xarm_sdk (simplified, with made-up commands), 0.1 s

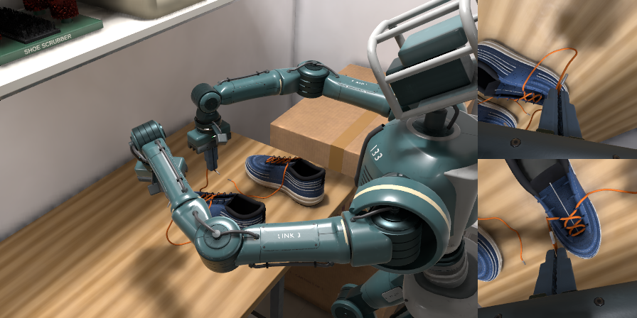R 558 -15 170, 0 -2 -100, 42 91 -2, 2. L 583 152 187, 2 -27 -96, 97 24 -5, 3. Base. Camera 24 884 919, 37 -73 -57, -90 -43 -3
right.set_servo_cartesian([558.3, -14.5, 170.3, -179.1, 0.2, 155.0])
right.set_gripper_position(17)
left.set_servo_cartesian([583.1, 152.1, 186.6, -177.2, 15.7, 104.4])
left.set_gripper_position(20)
base.move(0.0, 0.0, 0.0)

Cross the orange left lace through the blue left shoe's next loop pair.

right.set_servo_cartesian([548.9, 7.9, 150.4, -179.3, 0.3, 143.5])
right.set_gripper_position(0)
left.set_servo_cartesian([572.8, 157.2, 175.0, -175.1, 25.5, 105.1])
left.set_gripper_position(0)
